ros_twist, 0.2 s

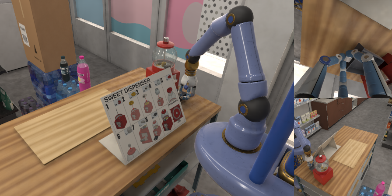R 434 -158 61, -3 0 -100, 99 -14 -3, 8, tips 0 -1 144, 15 8 146, -15 9 146. Base. Camera -85 806 766, 53 -63 -56, -74 -67 5

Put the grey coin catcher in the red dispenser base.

twist: {linear: {x: 0.013, y: -0.004, z: -0.007}, angular: {x: 0.04, y: 0.03, z: 0.00}}
gripper: {position: 0.000}
thumb: {thumb_x: 0.000, thumb_y: 0.000, thumb_z: 0.000}
index: {index_x: 0.000, index_y: 0.000, index_z: 0.000}
middle: {middle_x: 0.000, middle_y: 0.000, middle_z: 0.000}
cmd_vel: {linear: {x: 0.000, y: 0.000}, angular: {z: 0.00}}
